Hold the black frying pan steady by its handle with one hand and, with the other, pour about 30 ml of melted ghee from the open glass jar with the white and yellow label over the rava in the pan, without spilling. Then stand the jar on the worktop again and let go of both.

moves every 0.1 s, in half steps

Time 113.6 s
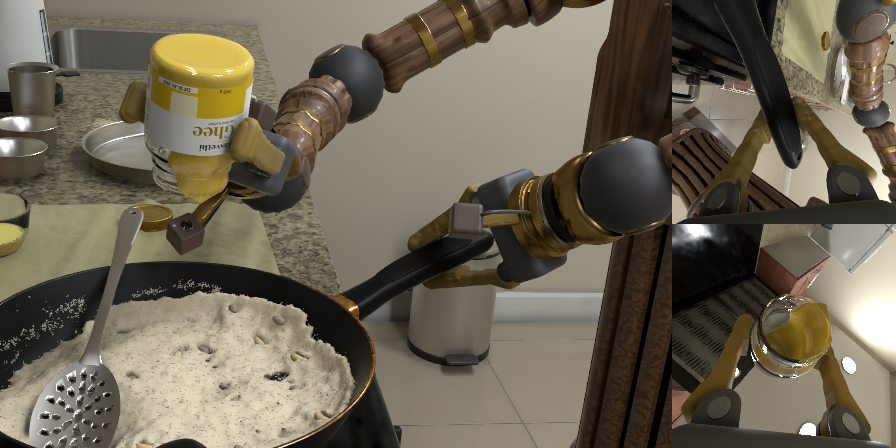C521 R476543407476455414593516466073e511560530 L526584445441557558458418538018e625514403

hold
hold
hold
hold
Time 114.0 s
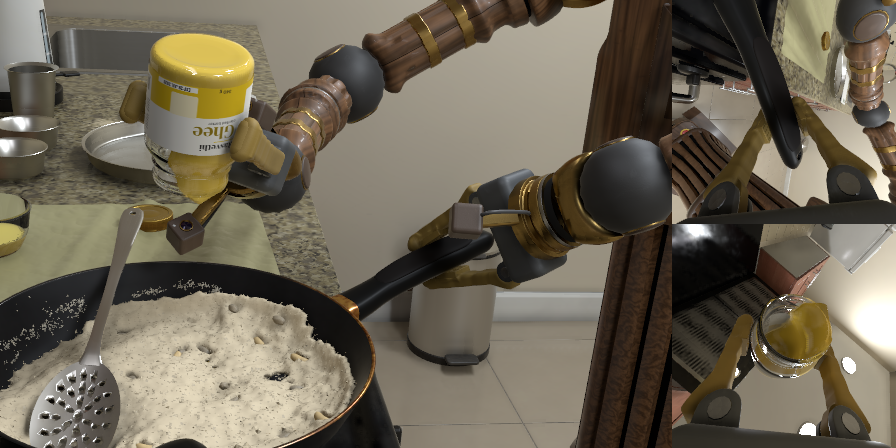C521 R476543407476455414593516466073e511560530 L526584445441557558458418538018e625514403

hold
hold
hold
R506500502501502503500
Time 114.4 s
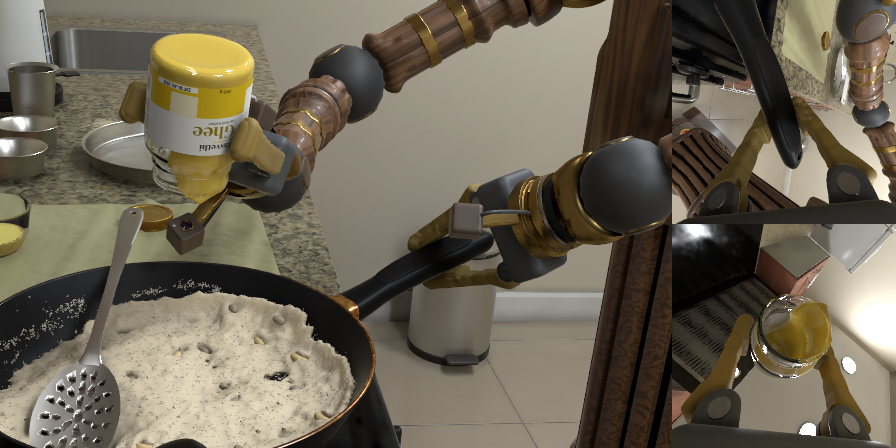C521 R476543407476455414593516466073e511560530 L526584445441557558458418538018e625514403

R506504502506504506500
R507510498514506515500e504498472
R508516496523510522500
R508522494527512527500
